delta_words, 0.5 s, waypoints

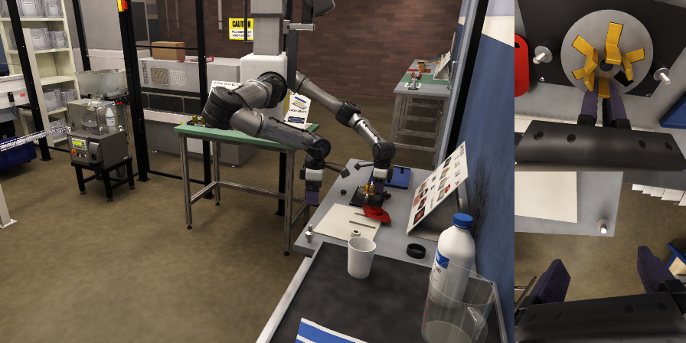R 193 559 1142, 0 100 0, -19 0 -98, 94. L 532 689 1466, 1 100 0, 42 0 91, 11. Camera 746, 0 39 92, 100 -1 0

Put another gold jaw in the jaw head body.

R right 1 L right 0 open 19
